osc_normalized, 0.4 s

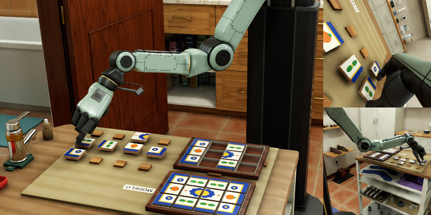R 625 -475 52, 5 -46 -88, 100 6 2, 37, tips 19 17 149, 19 95 150, 8 52 89, -13 48 80. Camera 1950 375 790, -84 -37 -39, -38 92 -5

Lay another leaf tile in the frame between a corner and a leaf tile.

[0.004, -0.003, -0.109, 0.003, 0.002, -0.002, 0.44, 0.000, 0.026, 0.000, 0.000, -0.029, 0.000, 0.000, 0.000, 0.000, 0.000, 0.000, 0.000]
